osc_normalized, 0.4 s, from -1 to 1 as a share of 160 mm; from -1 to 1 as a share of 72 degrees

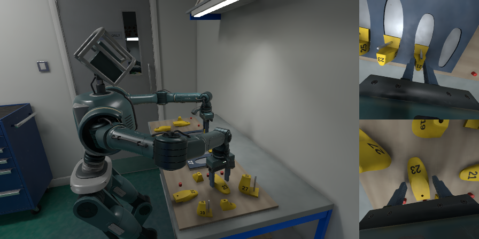R 473 -295 38, 0 0 -100, -97 -23 0, 66. L 578 137 78, 0 0 -100, 2 100 0, 23. Base. Camera 161 -929 579, 22 91 -35, 97 -24 -4

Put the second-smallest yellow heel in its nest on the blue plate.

[0.001, -0.005, -0.045, 0.000, 0.000, 0.000, 0.32, 0.000, 0.001, -0.004, 0.000, 0.000, 0.000, 0.33, 0.000, 0.000, 0.000]
